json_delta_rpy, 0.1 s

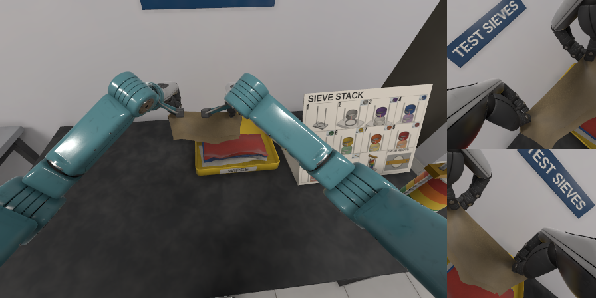R 638 -25 986, 30 1 -95, 95 4 30, 0, tips 15 37 125, 21 49 125, 4 48 125. L 644 149 986, 31 -4 -95, -95 10 -31, 0, tips 16 -38 124, 20 -51 125, 4 -51 125. Base. Head 0 48. Camera 150 0 1352, 67 0 -74, 0 -100 0

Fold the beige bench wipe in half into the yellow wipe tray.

{}
